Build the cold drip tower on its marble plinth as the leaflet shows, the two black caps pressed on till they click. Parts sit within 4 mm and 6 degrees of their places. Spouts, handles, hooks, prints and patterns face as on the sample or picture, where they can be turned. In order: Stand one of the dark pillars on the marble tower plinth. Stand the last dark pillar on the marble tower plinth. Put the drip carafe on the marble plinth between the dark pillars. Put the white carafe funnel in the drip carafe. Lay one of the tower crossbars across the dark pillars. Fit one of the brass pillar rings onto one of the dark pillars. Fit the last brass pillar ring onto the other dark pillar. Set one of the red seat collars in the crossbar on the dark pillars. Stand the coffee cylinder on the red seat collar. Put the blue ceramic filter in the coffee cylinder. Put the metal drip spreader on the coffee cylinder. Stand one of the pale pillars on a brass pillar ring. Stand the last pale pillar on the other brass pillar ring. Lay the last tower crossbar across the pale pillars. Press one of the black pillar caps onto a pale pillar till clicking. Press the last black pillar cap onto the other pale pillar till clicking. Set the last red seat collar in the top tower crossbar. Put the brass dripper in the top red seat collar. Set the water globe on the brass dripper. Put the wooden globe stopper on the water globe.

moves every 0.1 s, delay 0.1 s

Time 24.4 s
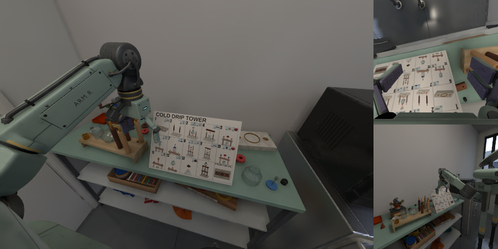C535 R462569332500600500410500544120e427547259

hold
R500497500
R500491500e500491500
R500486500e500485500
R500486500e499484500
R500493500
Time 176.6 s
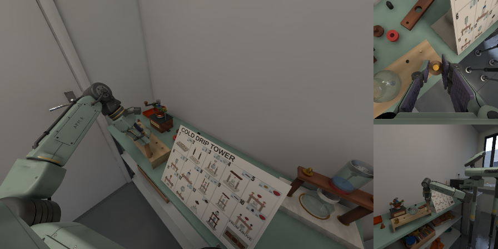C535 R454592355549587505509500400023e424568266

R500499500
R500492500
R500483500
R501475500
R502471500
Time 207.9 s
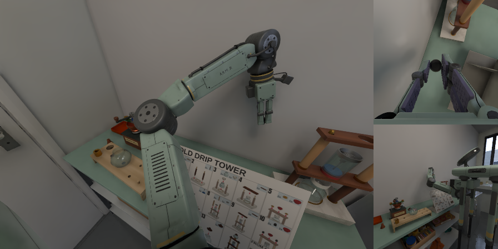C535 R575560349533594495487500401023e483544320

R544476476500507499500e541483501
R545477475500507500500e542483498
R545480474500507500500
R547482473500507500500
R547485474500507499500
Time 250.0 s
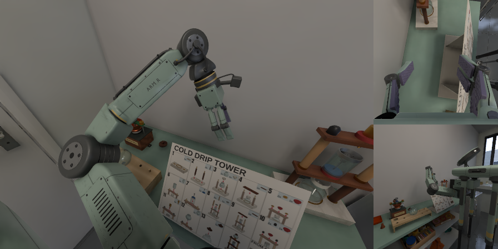C535 R534557329548587485468501405086e442558297

R447514509500496500500e477514471
R448514510500496500500e480512471
R447514510499496499500e482504468
R448513509499496499500e484499466
R447513509500496499500e487498469
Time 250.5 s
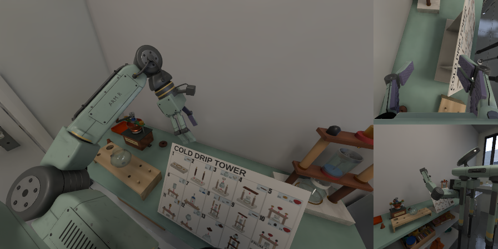C535 R504565334551585487476500403086e430564280

R447514509500496500500e489497470
R447514509500495499500e492495476
R448514509500495499500e494499482
R448514509500496499500e496495483
R448515508500496500500e497495485
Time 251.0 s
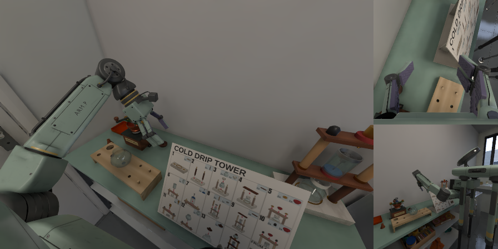C535 R476572339555583491484500401086e424563266

R448514508500495500500e499490488
R448515508500495499500e500493493
R448515508500495499500e500498499
R448516508500495500500e501496502
R449517507500495500500e502496504
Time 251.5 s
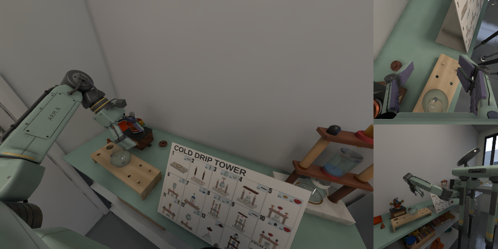C535 R448579343557582495492500400086e424560261

R452518506500495500500
R458518504500496500500
R469515503500497500500
R481512501500497500500
R491507501
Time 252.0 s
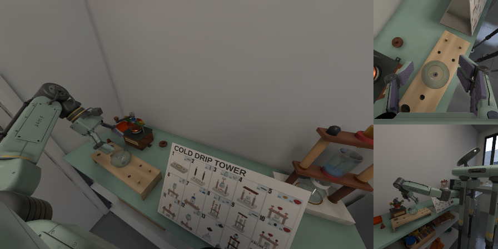C535 R425588345559581500499500400086e424562265

hold
hold
hold
R501507500
R501514500500500500478
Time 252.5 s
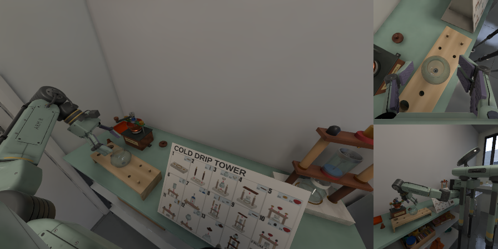C535 R422590345559581501501500400086e424563266

R501519500
R500520500e497507497
R500517500
R500513500
hold
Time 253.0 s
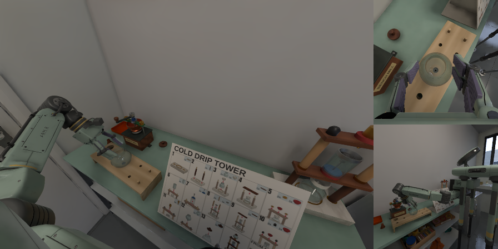C535 R423599345559581500501500400065e423568264

R500502500
hold
R500500500500500500472
hold
hold
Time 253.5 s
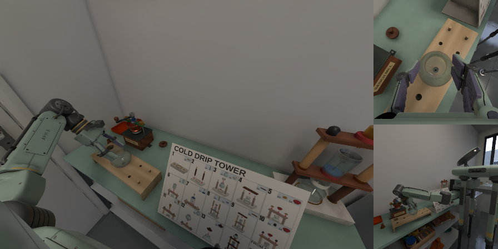C535 R423601345559581501501500400061e423569264

hold
hold
hold
hold
hold
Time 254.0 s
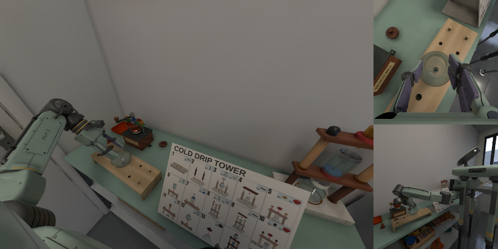C535 R423601345559581500501500400050e423569264

R500496500
R500488500
R501478500
R502472500
R508467500e504482502
R517461500e504480500
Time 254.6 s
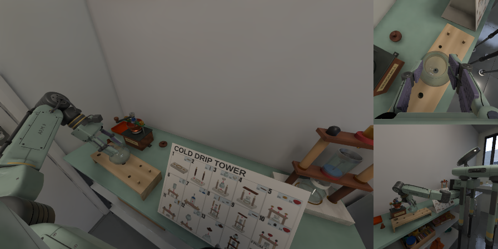C535 R423593345559581501501500400050e424565265

R528459499e504480495
R536458498500500499500e503481494
R541462498e503482493
R544464498500501498500e504483494
R546466497e504484496
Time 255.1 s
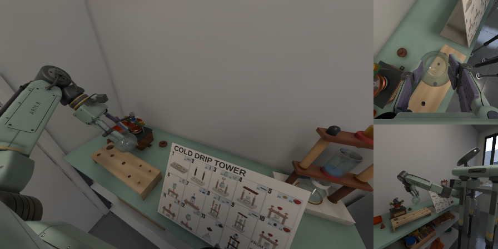C535 R438573345559581501501500400050e425555263

R547467496500501498500e505484497
R547470496e505484498
R548471495500501499500
R549473495500502499500e504494507
R550474494500503499500e504497509
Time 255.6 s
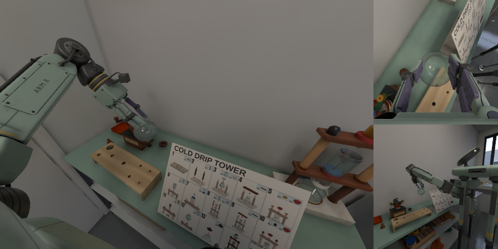C535 R463556342560580500499500400050e428546261

R549476493e504499512
R550476491500503499500e505499514
R552477490500503499500e506502519
R551479491500503499500e507501520
R552481490500503499500e509500524
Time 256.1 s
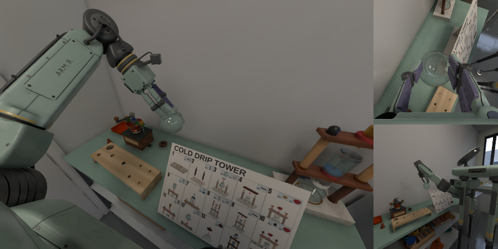C535 R489543338560580497495500400050e431544268

R551482489500504499500e511498525
R552483489500504499500e514498528
R553483489500504500500e518496530
R553484490500504500500e521490526
R553485490500504500500e523490527
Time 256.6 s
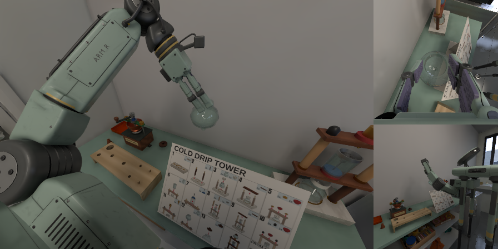C535 R517534333560580493488500401050e438543282

R553486490500504500500e526491529
R554486491500504500500e529490529
R555487491500504499500e534491531
R555486491500504499500e537492530
R553488492500504500500e540495531
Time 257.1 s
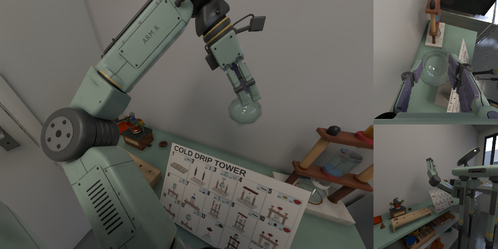C535 R545527328558580488481500402050e453537297

R553488491501504500500e542491526
R554488491501504500500e544492523
R553489491500504500500e547492520
R555489491500504499500e550491517
R555490491500504499500e552494515
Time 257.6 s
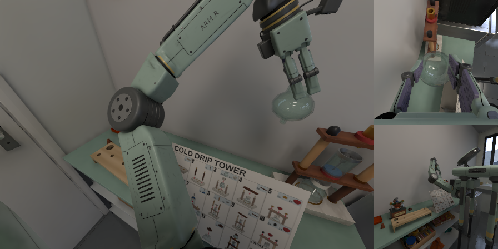C535 R574521323556581484473500404050e477533311

R554490490501504500500e553493511
R554491491500504500500e551489504
R554491491500504499500e553492502
R554492491501504499500e556497500
R552496491501503499500
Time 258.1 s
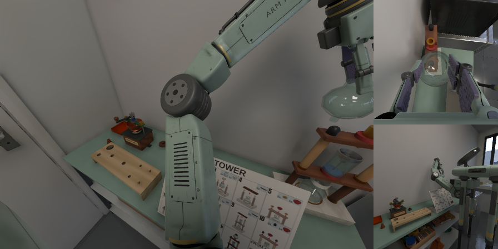C535 R603516318555581479465499406050e505528315

R550499491500503500500
R541500493500503500500
R530503495
R516503498
hold
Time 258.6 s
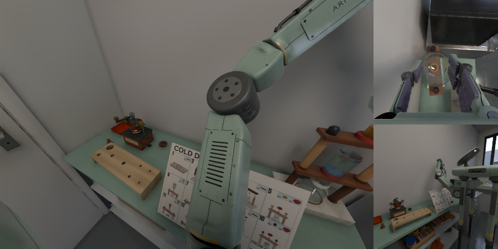C535 R626515313553581476460499408050e529526312

R500500501
hold
hold
hold
hold
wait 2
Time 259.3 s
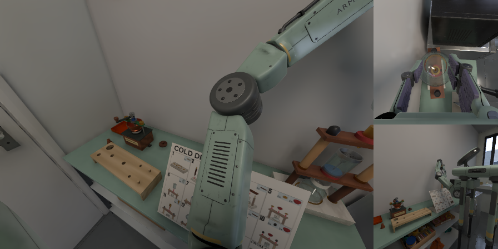C535 R627516313554581477460500408050e530527312

R499501500
R499503500
R499505500
R500506500
R500507500
R500507500
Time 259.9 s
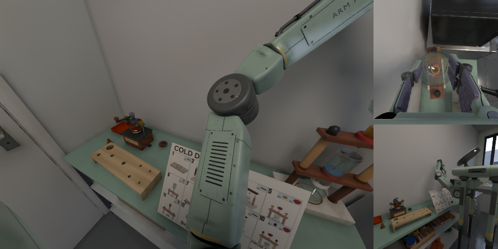C535 R627517313554581477460500408050e528528313

hold
hold
hold
R501503500
R501506501
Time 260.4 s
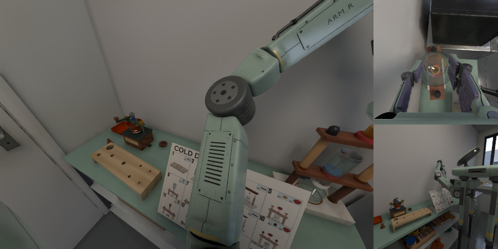C535 R627519313554581477460500408050e528529314

R501510502e495503503
R502514502
R503515502
R503514502
R502510501
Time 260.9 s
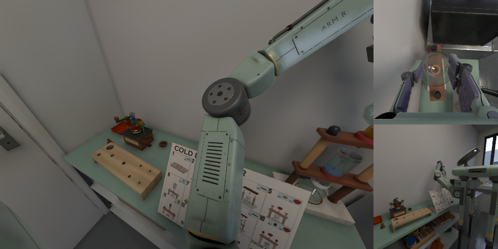C535 R628523314554581477460500408050e526531315

R502509501
hold
hold
R501504501501500500500
R500501500501500500516
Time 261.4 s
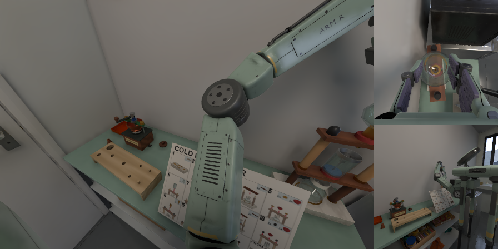C535 R628523314554581476460500408050e526531316

R500500500
hold
hold
hold
R499500500
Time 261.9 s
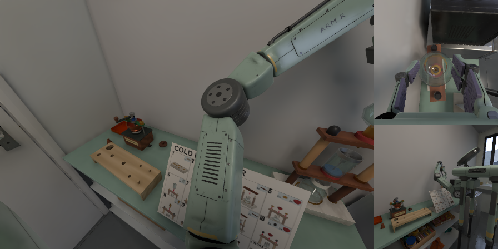C535 R627523313554581477460500408065e526531315

R499498500
R500491500
R500483500
R500480499
R499484500
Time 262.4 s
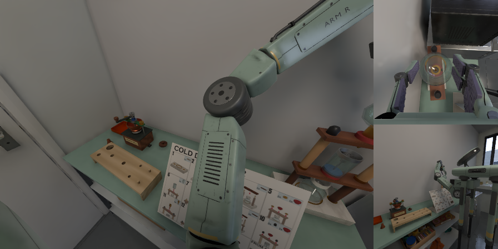C535 R627519314554581477460500408066e527529314

R495494502500499499500
R487506505500498499500
R476516511500495500500e465509513
R466520516499493500500e454511514
R458523519499491500500
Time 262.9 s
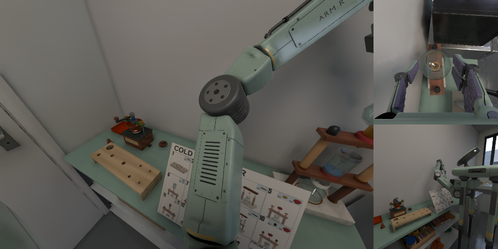C535 R622518315555581479463501407066e522529315

R454525521500490500500
R454525521500490500500
R454526522500490500500
R453527522499490500500e449520499
R454526522499491501503
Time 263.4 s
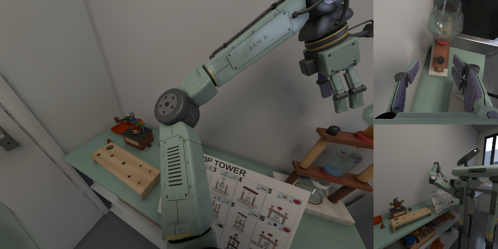C535 R599531326559580489481501402066e493539320

R454527522500490501500
R455527522500490500500
R454528522500490500500e457524489
R454528522500490501500e459522486
R455527521499490501500e463520484
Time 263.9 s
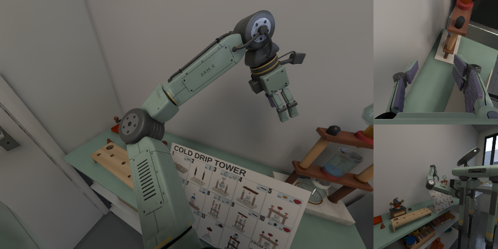C535 R577544337561580499497501400069e469552316

R455527522499490500500e465523483
R454528523500490500500e466525481
R455529522500490500500e469524480
R455529521500490501500
R455528521500490501500
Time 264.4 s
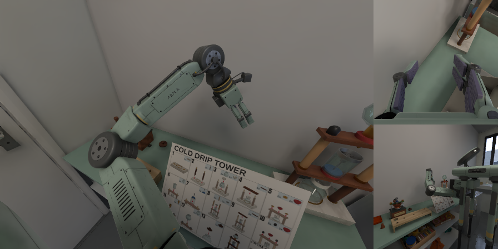C535 R553559348560579510515500401069e450564307

R456527521500490500500
R455528522500490500500
R455528521500490500500e482519479
R454528521500490501500e482517478
R454528522500490501500
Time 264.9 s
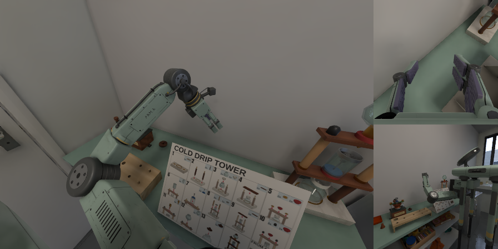C535 R527575360557579521535500406069e438577296

R456528521500490500500
R455528521500490500500e489517481
R455527521500490500500e490515481
R454528522501490500500e492515483
R455529521501490500500
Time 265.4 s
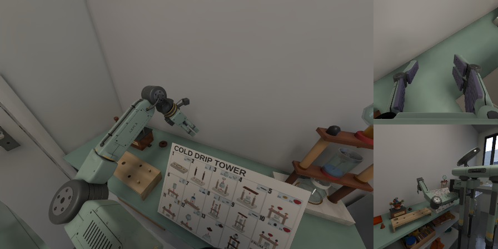C535 R503590372553579531551500414069e431587285

R455528521500489501500
R454529521500489501500
R456529521500490500500e498512491
R457531520500490500500e498511491
R461531518500491501500e499510493
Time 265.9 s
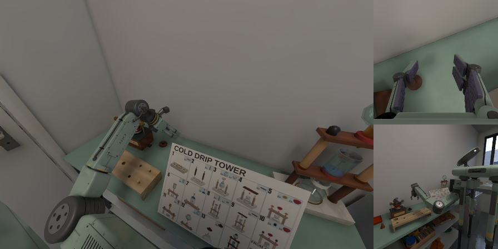C535 R479605383547579540566500425069e429596279

R466530516501492501500
R475524512501494500500
R484517507500496500500
R494508503
hold
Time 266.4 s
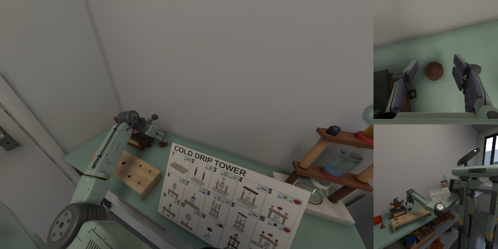C535 R464618390542578546574500433069e430601277

hold
hold
hold
R500506500
R500512500500500500463
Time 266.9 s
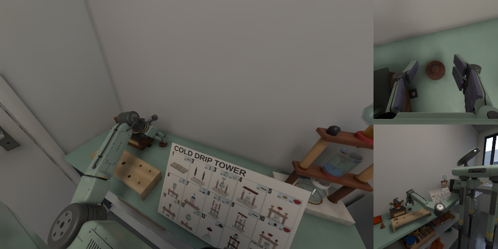C535 R464619390541579546575500433069e430601277

R500517500
R500517500
R500515500
R500511500e500504497
R500506500e499501497
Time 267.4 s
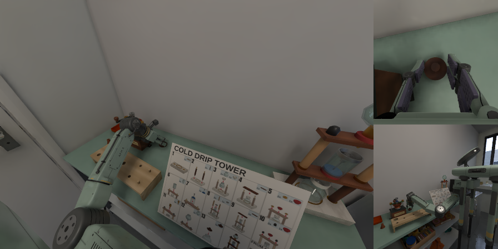C535 R464628390541579546575500433042e431606276

R500502500e499499498
hold
R500500500500500500475
hold
hold
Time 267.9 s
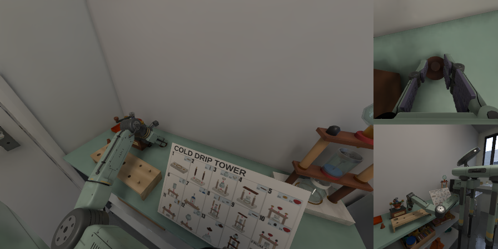C535 R464629390541579546575500434029e431606276

hold
hold
hold
R500498500
R500492500
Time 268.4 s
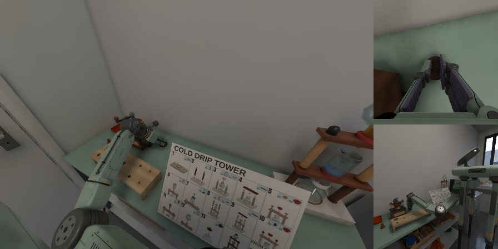C535 R464629390541579546575500433017e431606276

R501483500
R506473497500501500500
R514466494500503500500
R525463489500505500500e497482504
R533464484500507500500e497481504
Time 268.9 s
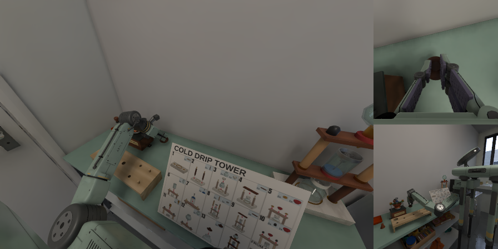C535 R468616389542579545573501432017e430602277

R538466482500509500500e499485505
R541468481500510499500e501487508
R543469480500510499500e502485510
R542470480500509500500
R542469481500509500500
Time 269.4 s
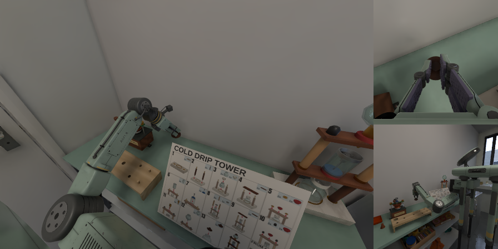C535 R488599379548579538561501421017e429593280

R542470481499510499500
R542469480499510499500e507482516
R541469481500509500500e507479515
R541467481500509500500e509477517
R541468481500509500500
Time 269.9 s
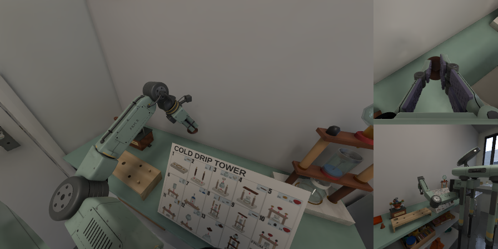C535 R510583369553579530548501412017e432584287

R542467481500510499500
R541467481500509499500
R540467481500509499500e517474519
R540467482500509500500e519471519
R540467482500509500500e521473519
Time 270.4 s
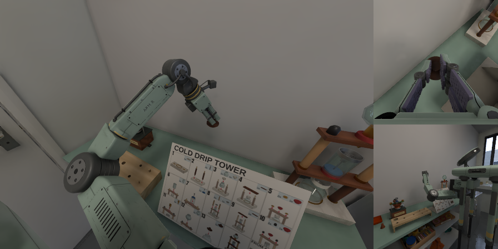C535 R531565358558579520532501405017e440572297

R540467482500509500500e523475519
R540466482500509499500e526475519
R540466481500509499500e528474518
R540467481500509500500e529474516
R540467482500509500500e532473515
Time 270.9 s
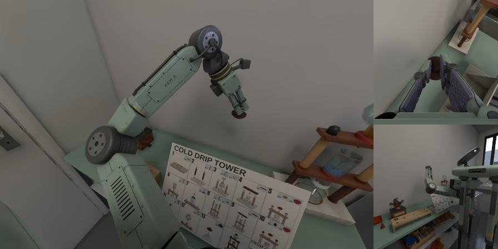C535 R552548349560579510517500401017e453557307

R541467481500509500500e535473514
R540468481500509499500e535475512
R541468481500509499500e537475510
R542469481500509500500
R542471481500509500500
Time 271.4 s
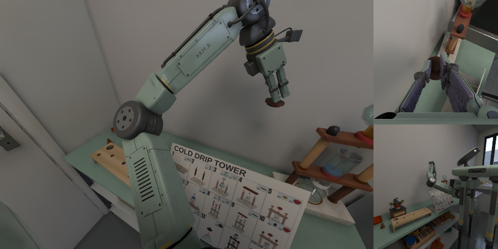C535 R574531339561579500500500400017e471543314

R543472480500510499500
R543474480501510499500
R545475479501510499500e546479499
R546477479500509500500e547479495
R547479478500510499500e549482494
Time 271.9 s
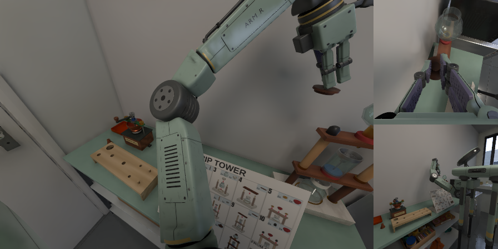C535 R594518329560580490484500401017e495532316

R547483478500510499500e549487492
R547487478500510499500e552491492
R544492478500509499500e549497492
R540497480500508499500e542501492
R529503486500506499500
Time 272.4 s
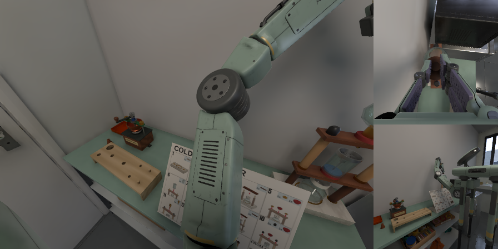C535 R621509316557579478464500407017e522525312

R518506491500503499500
R508505496
hold
hold
hold
R500503501
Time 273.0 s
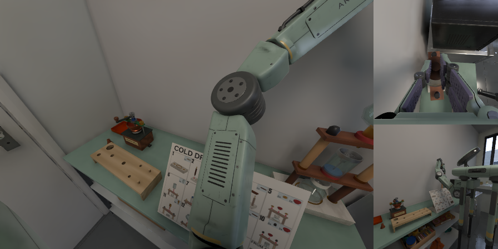C535 R628511313557579476461500408017e530526311

R500506501
R500509501
R500509500500501500500
R500506500
hold
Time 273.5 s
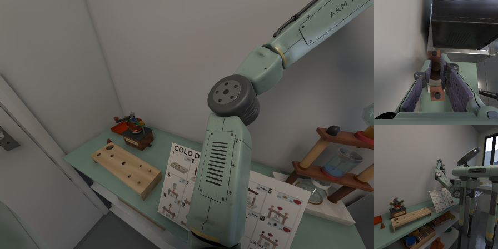C535 R628515313557579475460500408017e529528313

hold
R501503500
R502505501
R502508502
R502509502
R502508501
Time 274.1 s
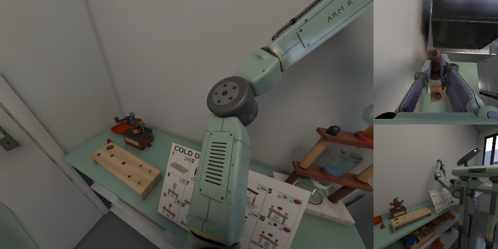C535 R628516314557578475460500408017e529530314

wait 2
R502508502
R502507502
R501504501
R499501500500500500518
R499500499
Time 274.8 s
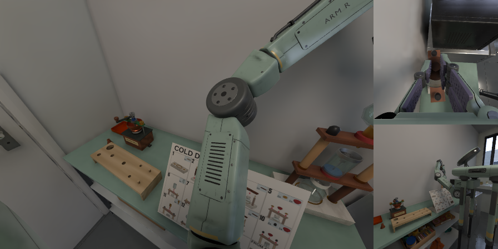C535 R628516314557578475460500408017e529530314

hold
hold
R500500500
hold
R499499500
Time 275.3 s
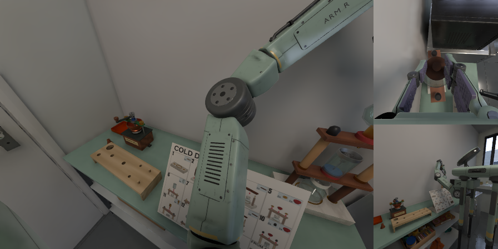C535 R628516313557578475460500409035e528530314

R497494501
R494487503500500500535
R489479505
R485475507
R479478509
